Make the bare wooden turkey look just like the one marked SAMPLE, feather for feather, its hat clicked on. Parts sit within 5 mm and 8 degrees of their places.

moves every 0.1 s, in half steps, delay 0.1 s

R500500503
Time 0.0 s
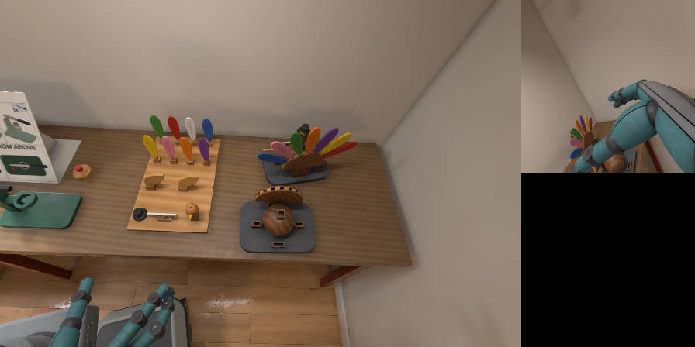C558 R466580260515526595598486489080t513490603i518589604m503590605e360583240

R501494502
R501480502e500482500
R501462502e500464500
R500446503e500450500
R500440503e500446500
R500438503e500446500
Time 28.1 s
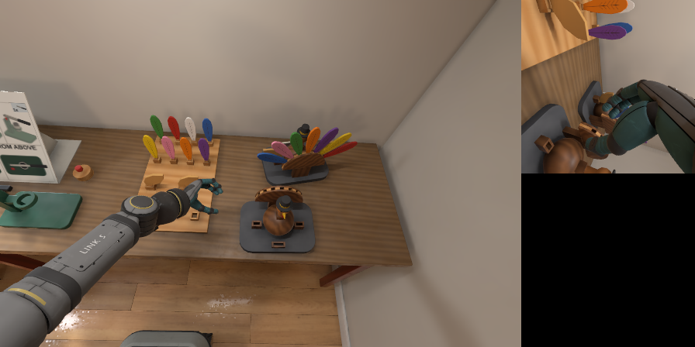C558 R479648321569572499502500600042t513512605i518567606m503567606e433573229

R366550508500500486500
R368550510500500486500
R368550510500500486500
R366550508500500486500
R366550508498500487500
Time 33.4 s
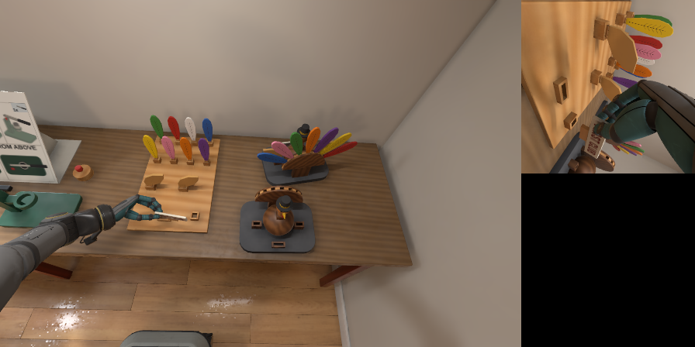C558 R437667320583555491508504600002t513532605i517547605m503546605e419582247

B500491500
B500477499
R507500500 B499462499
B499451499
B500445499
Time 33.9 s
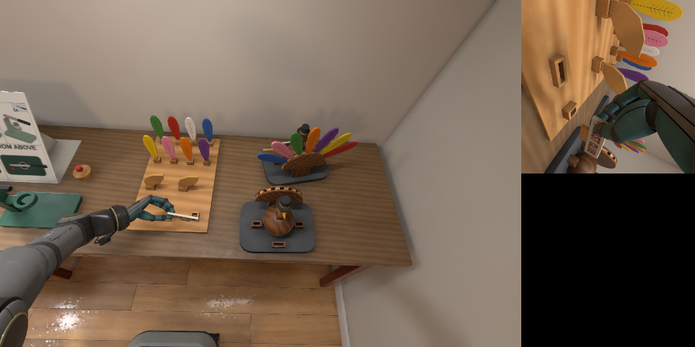C558 R452667319583555491508504600002t513532605i517547605m503546605e434582246

B500445499
B499451499
B499461499
B500475500
hold
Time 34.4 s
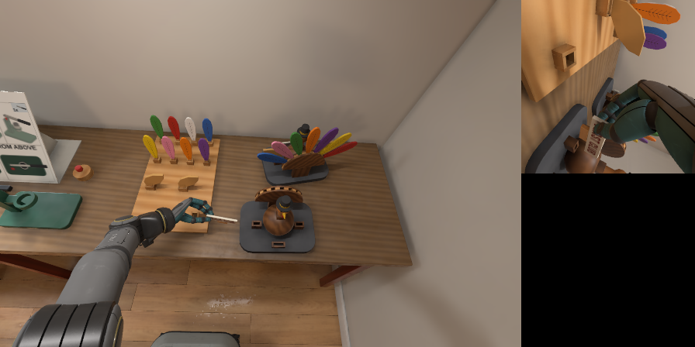C558 R475667318583555491509504600002t513532605i517547605m503546605e455582246

hold
hold
hold
hold
hold
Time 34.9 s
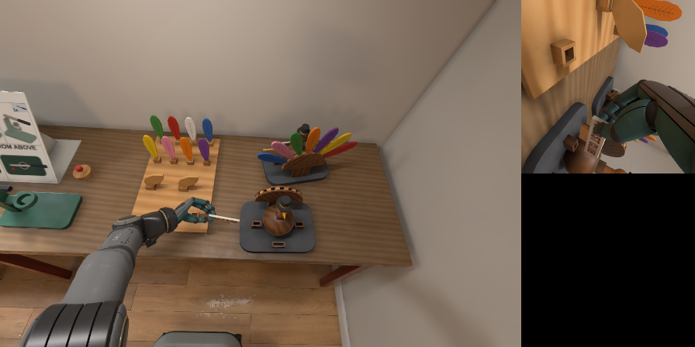C558 R476667318583555491508504600002t513532605i517547605m503546605e457582246

hold
R532496487500498500500
R566492476499496498500
R599488463496492498500
R614486457496490498500
R623486453496488498500
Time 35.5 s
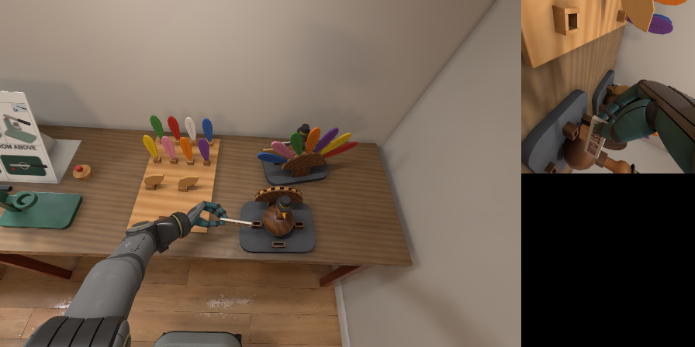C558 R487666314584554493506504600002t513532605i517547605m503546605e460579242

R627486451495486496500
R620492452493486497500
R608500456493486497500
R580520468496490498500
R552540481499494498500
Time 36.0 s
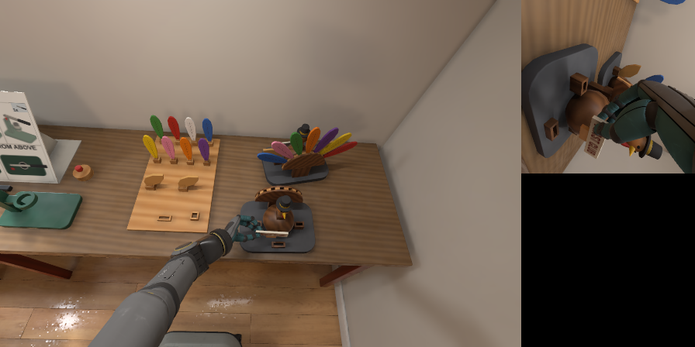C558 R512664305585552499496508600002t513532605i517547605m503546605e466573232

R526550492500496500500
R510546498
R503530500
R500514500
hold
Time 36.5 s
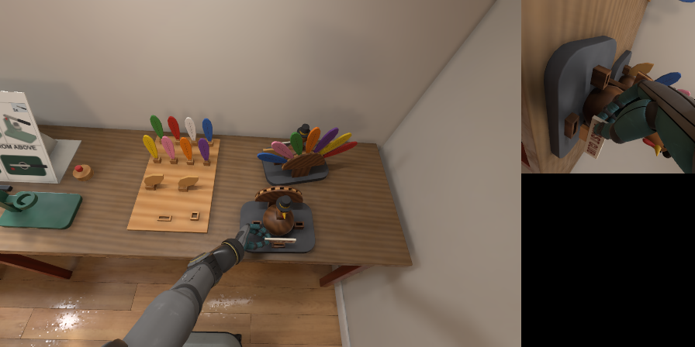C558 R516673303585552501493508599002t513532605i517547605m503546605e472578235

hold
R500506500
R500510500
R503512500
R503510500
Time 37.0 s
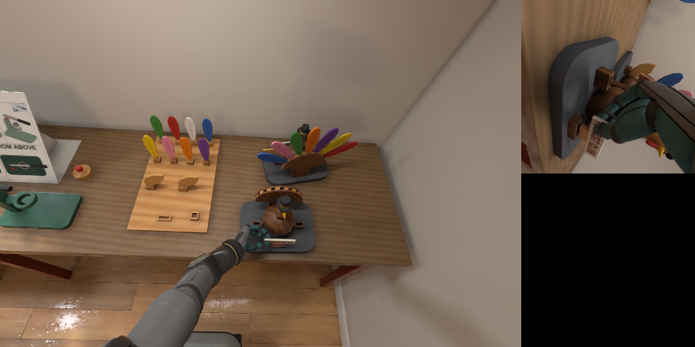C558 R516674303585552501493508599002t513532605i517547605m503546605e472578235

R501510502
R500510500
hold
hold
hold
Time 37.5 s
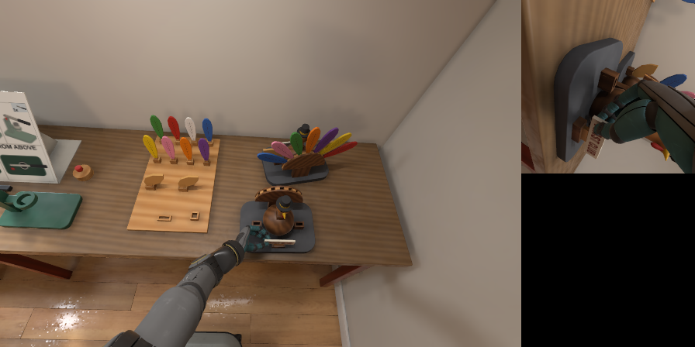C558 R516676303585552501493508599002t513532605i517547605m503546605e473580236

hold
R500510500
R500518500500498500500
R500518500
hold
hold
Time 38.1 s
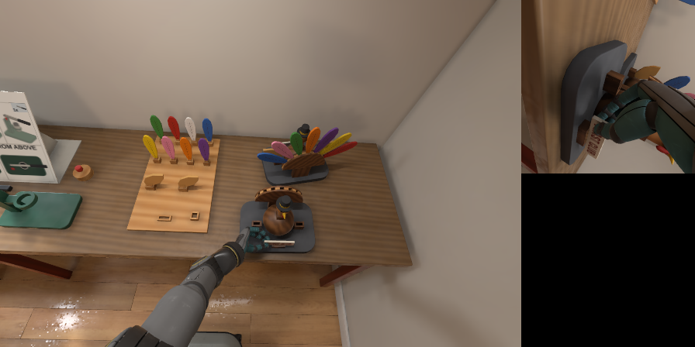C558 R516679303585552502493508599002t513532605i517547605m503546605e474581237

hold
Rt499500500i500498500m501500500
Rt501500500i500499500m500499500
Rt500499500i500501500m500501500
Rt500499500i500502500m499502500
Rt500498500i500503500m500503500
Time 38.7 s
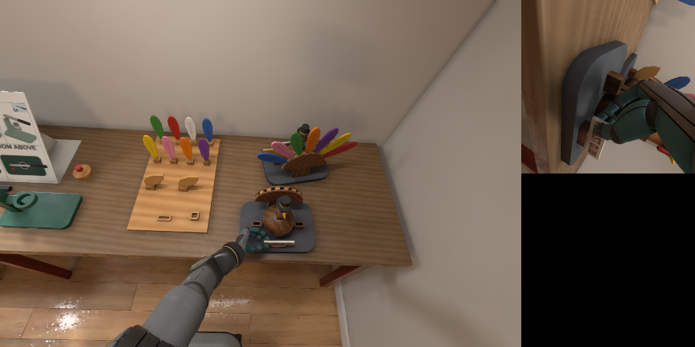C558 R516679303585552502493508599004t513530605i517548606m503546606e475581238

Rt500497500i500503500m500503500
Rt500496500i500504500m500505500
Rm500504500
Ri500501500
Rm501501500
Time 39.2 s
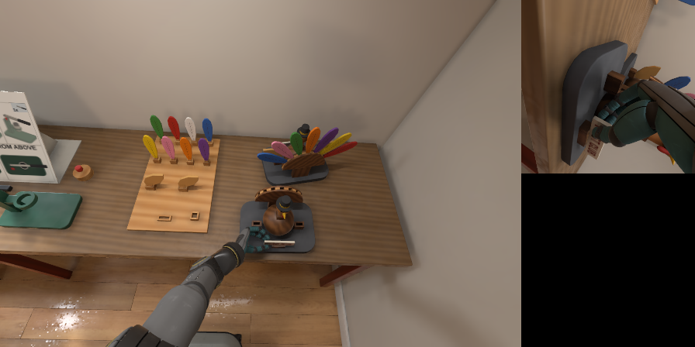C558 R516679303585552502493508599014t513526605i517553606m503552606e475581238

hold
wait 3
R493480500
R481458501
R462442505501502502500
R444438510501502504500
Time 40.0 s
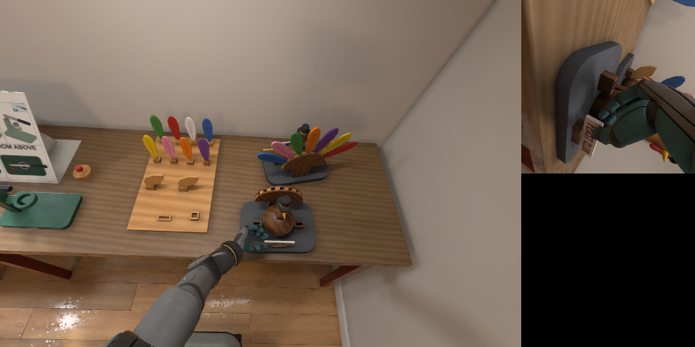C558 R515675303585552502493508599014t513526605i517552606m504553606e473579236

R422442518501504509500
R406444522501504512500
R393448526502504513500
R387448527503504515500
R387448530503506515500
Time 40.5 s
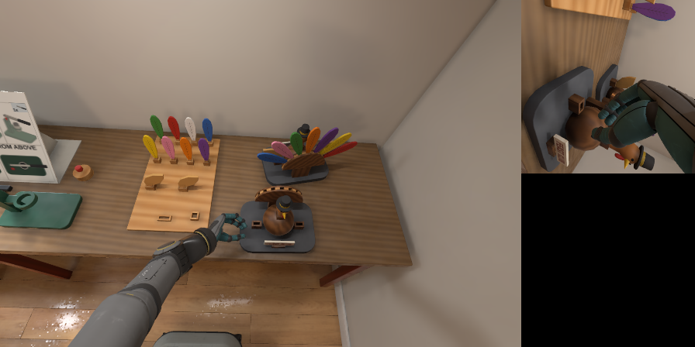C558 R497663307581558501495506600014t513526605i517552606m504553606e463572231

R387448530503506515500
R387450530503506515500
R386450529504506517500e479494495
R387450527503506515500
R392452527503506515500
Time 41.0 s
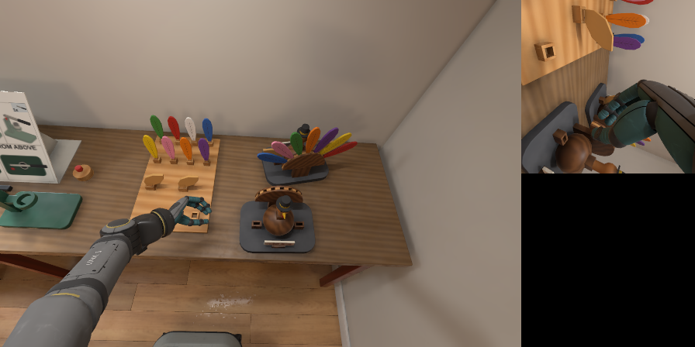C558 R472652313574567499498503600014t513526605i517552606m504553606e455569228

R401456525502504513500
R413462522502504513500
R443474516
R471486508
hold
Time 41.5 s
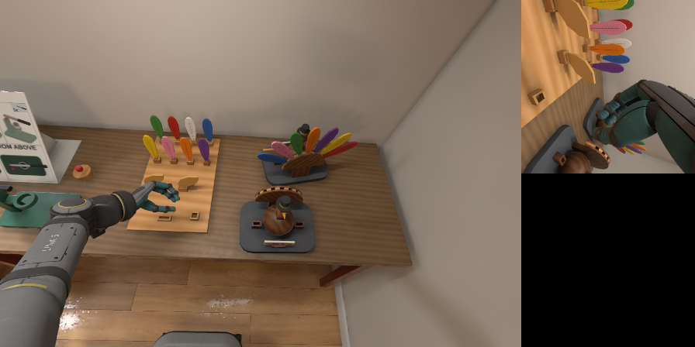C558 R453644318568573498501501600014t513526605i517552606m504553606e452570230

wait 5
R504500502
hold
hold
hold
hold
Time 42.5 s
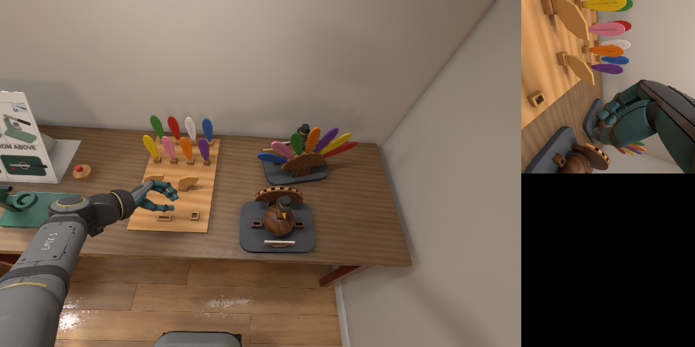C558 R453644318568573498501501600014t513526605i517552606m504553606e452570230

B503500500
B513500500
B526500500
B539500500
B550500500
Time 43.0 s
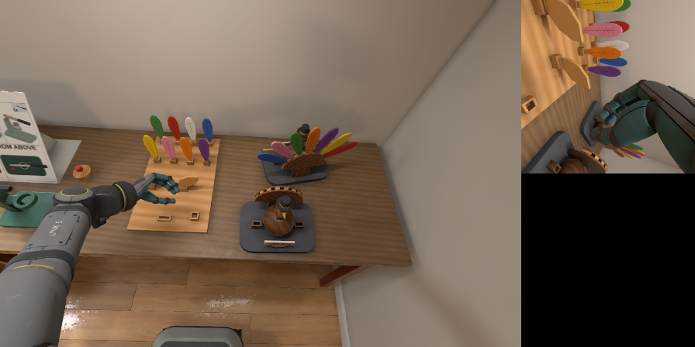C558 R454644325568573498501501600014t513526605i517552606m504553606e452570236

B558500500
R501500502 B562500500
B562500500
B558500500
B552500500
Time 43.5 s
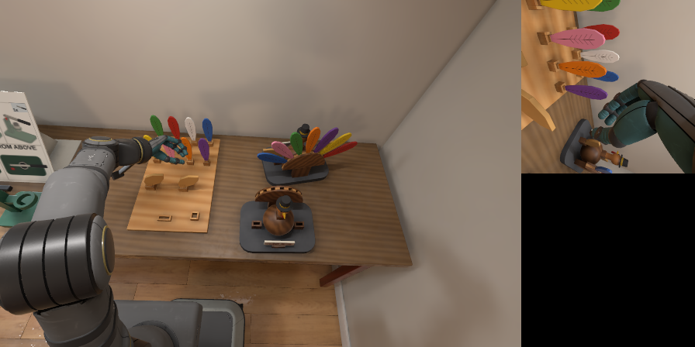C558 R454644357568573498501501600014t513526605i517552606m504553606e453570266

B543500500
B531500500
B517500499
hold
hold
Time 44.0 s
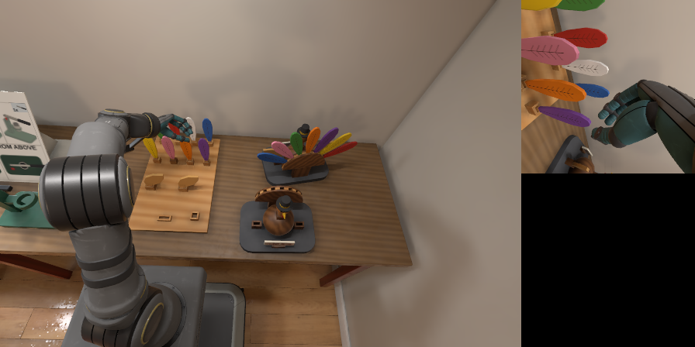C558 R455645374568573498501501600014t513526605i517552606m504553606e453570286

hold
hold
hold
hold
R476500504501500502500
R449498511501502504500
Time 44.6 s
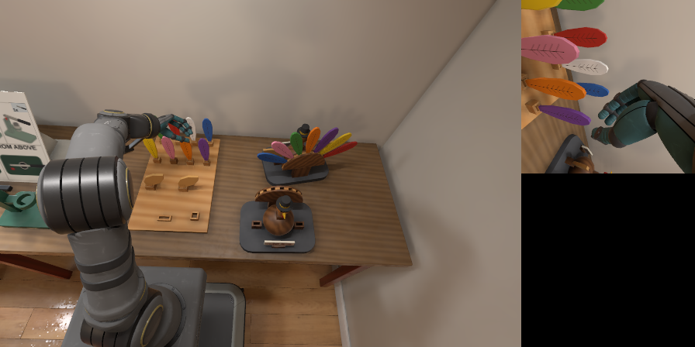C558 R455644374568573498501501600014t513526605i517552606m504553606e453570286

R424498517502502506500
R412498520
R409500520501500504500
R413504519501500504500
R431516516
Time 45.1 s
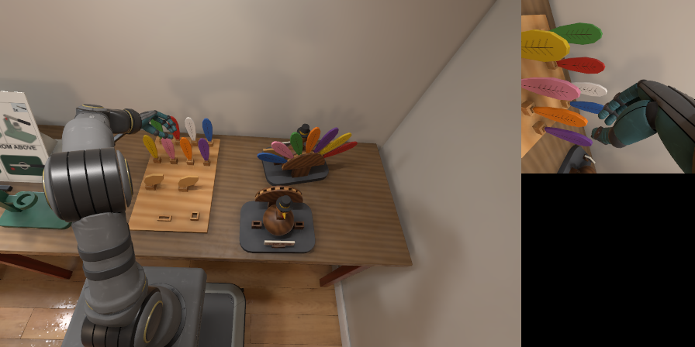C558 R440644377566575498502500600014t513526605i517552606m504553606e450573292

R452528512
R474526508
hold
R498504501
hold
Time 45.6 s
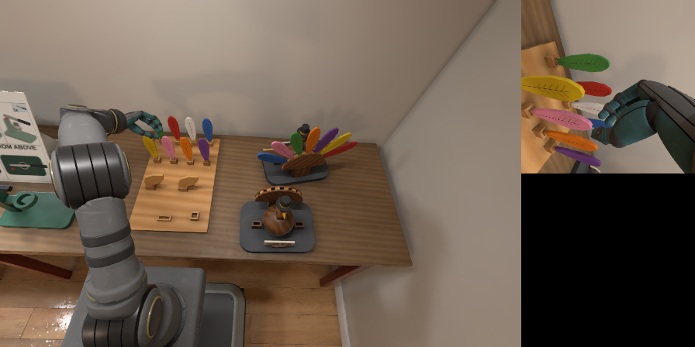C558 R430648380565576498502500600014t513526605i517552606m504553606e446578298

hold
hold
R508514501500502503500t500496500i500505500m500504500
R513530501501502504500t500494500i500507500m500506500
R520546501
R520552501
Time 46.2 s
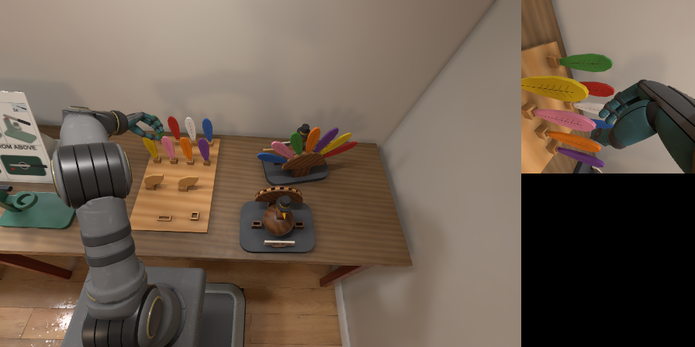C558 R431650380564577498503500600019t512523605i517556606m504556606e446578299

R517550500
R514540500e508514514
R509524499
hold
hold
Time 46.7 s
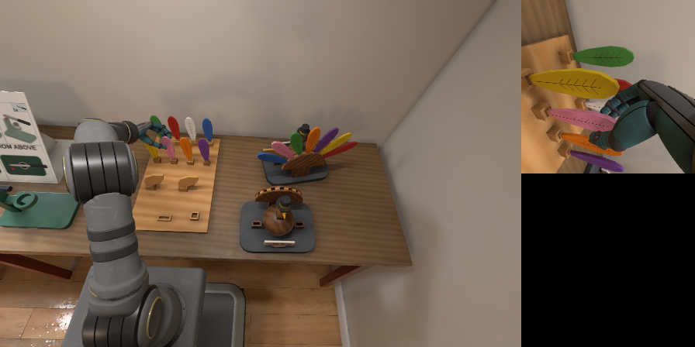C558 R434660380564577498503500600026t512520605i517559606m504559606e447581301

hold
Rt501508500i500494500m500494500
Rt501511500i501492501m500491501
Ri501492500m500491500
Ri500491499m500491499
hold
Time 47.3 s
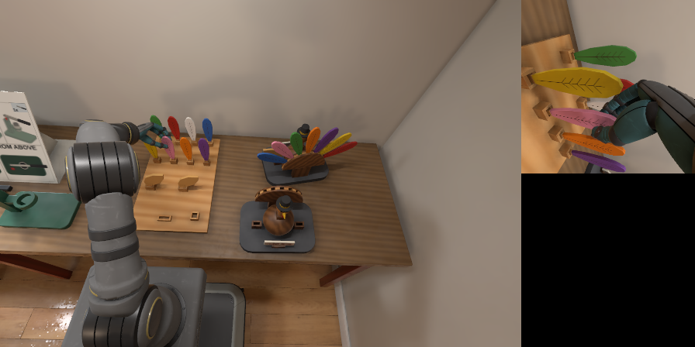C558 R434660379564577498503500600008t513530605i518551606m504550606e447581301

Rm500497499
Rt500502500i500497500
Rt500504498i500496499m500498499
Rt500505498i500495499
Rt500506497i500495498m499497499
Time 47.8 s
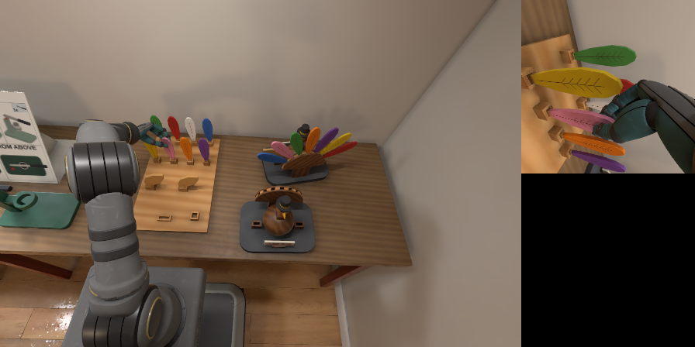C558 R434660379564577498503500600003t513530605i518547606m504546605e447581301

Rt499508497i500494498
Rt499509497m499497500
Rt499510497
hold
R502492499
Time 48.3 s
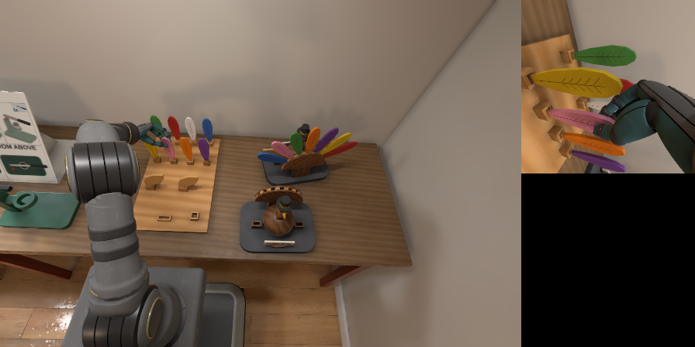C558 R434660380564577498503500600002t513531604i519545606m502545606e447581301

R503476500
R503456500
R503436500
R504418499499500506500
R509402496501500512500
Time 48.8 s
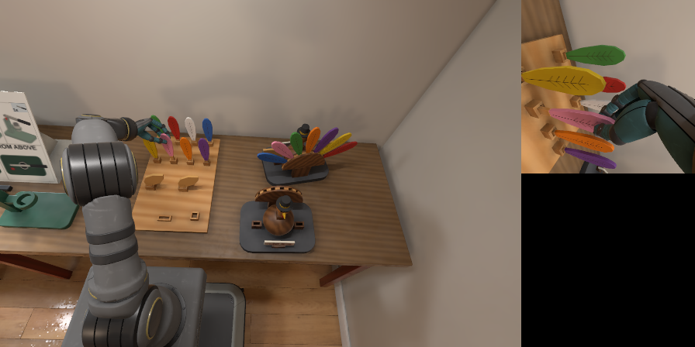C558 R434653380563577498503500600002t512531604i519545606m502546606e448577297

R535402488500500517500
R570416475500500522500
R605438466499500523500
R625458459500500524500
R633472456499500523500
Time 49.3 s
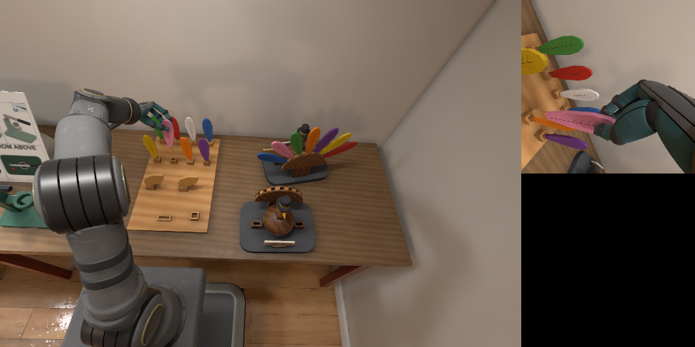C558 R443636376554584498503500600002t512531604i519545606m502546606e452569284

R634480455500500522500
R636484457500500522500
R637484455500500522500
R637484455500500522500
R637484455500500522500
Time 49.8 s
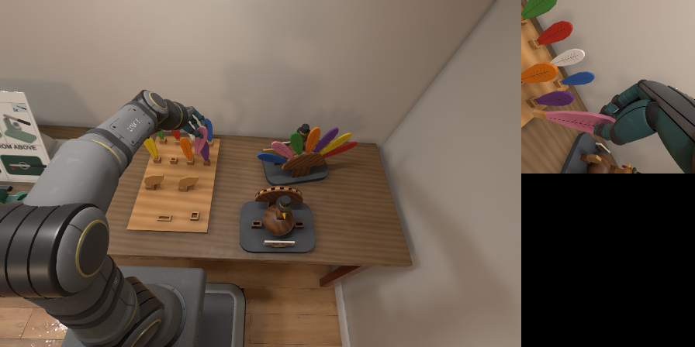C558 R471632366539592499502500600002t512531604i519545606m502546606e453563267

R637484455500500522500
R636484457500500522500
R636484457500498522500
R636486457500498522500
R636486457499498520500
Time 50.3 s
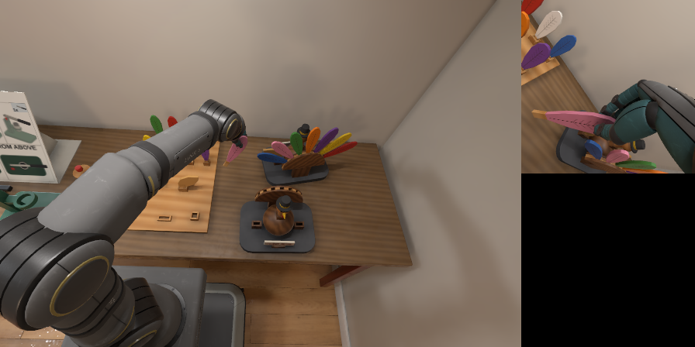C558 R502629356522597499502500600002t512531604i519545606m502546606e458563264

R634488455501498519500e576516511
R634490455500500517500
R636492454501500516500
R634494455500500514500
R634498455500500514500
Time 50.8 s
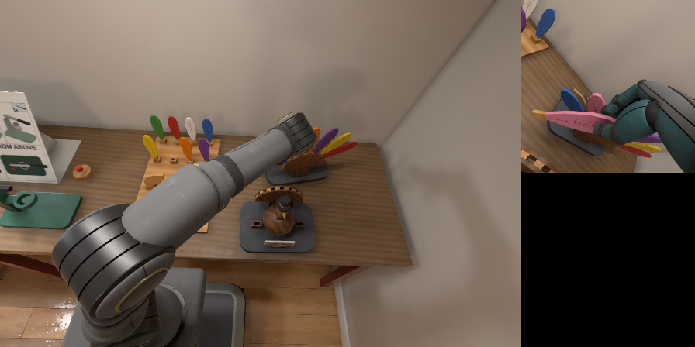C558 R530626346509600500501500600002t512531604i519545606m502546606e475568267

R630500456501500512500
R621502457500500510500
R603506462500500507500
R583512469499500506500
R554520477501500504500
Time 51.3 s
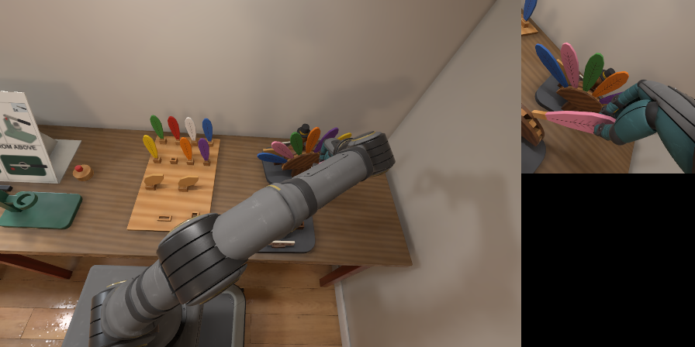C558 R553626337501600500501500600002t512531604i519545606m502546606e490578269

R520528486
R498526494
hold
R494506502
hold
